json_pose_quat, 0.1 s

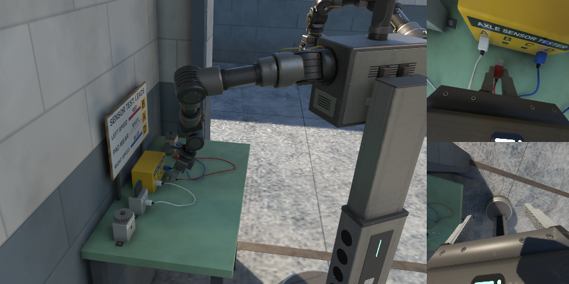R 548 -110 436, 0 0 -100, 0 -100 0, 110. L 343 639 45, 21 37 -90, 87 -49 0, 17. Camera -951 980 869, 83 -33 -44, -36 -93 3
{"right": {"position": [0.548, -0.110, 0.436], "rotation": [0.000, 1.000, 0.000, 0.000], "gripper": 0.110}, "left": {"position": [0.343, 0.639, 0.045], "rotation": [0.112, -0.842, -0.494, -0.188], "gripper": 0.017}}

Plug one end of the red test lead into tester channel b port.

{"right": {"position": [0.548, -0.111, 0.436]}, "left": {"position": [0.345, 0.642, 0.045], "rotation": [0.109, -0.842, -0.494, -0.186], "gripper": 0.000}}
